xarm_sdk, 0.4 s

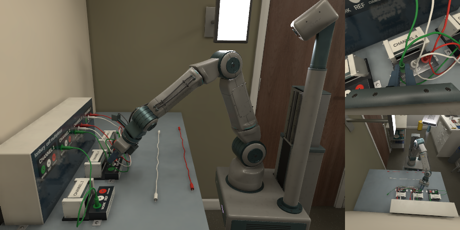R 603 140 78, 60 -15 -79, -25 -97 -1, 11. Base. Camera 344 945 530, 4 -95 -32, -100 -5 2
arm.set_servo_cartesian([603.4, 140.2, 78.3, -179.5, -38.0, -15.0])
arm.set_gripper_position(84)
base.move(0.0, 0.0, 0.0)

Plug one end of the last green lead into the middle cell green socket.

arm.set_servo_cartesian([602.5, 139.1, 72.0, -179.4, -40.4, -15.2])
arm.set_gripper_position(0)
